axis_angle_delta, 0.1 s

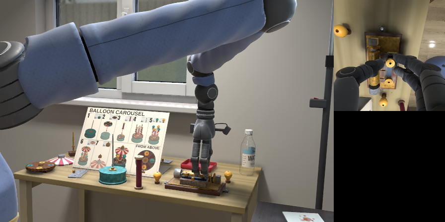R 768 -375 76, 0 1 -100, -99 -10 -1, 21, tips 0 -22 176, 15 21 178, -15 21 178. Camera -418 -803 446, 89 43 -14, 43 -90 2

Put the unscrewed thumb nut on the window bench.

position: -0.1 -0.1 -0.1; rotation: 0.01 0.02 -1.00 23.5; gripper: 2.1; thumb: 0.0 0.0 0.0; index: 0.0 0.0 -0.1; middle: 0.0 0.0 0.0
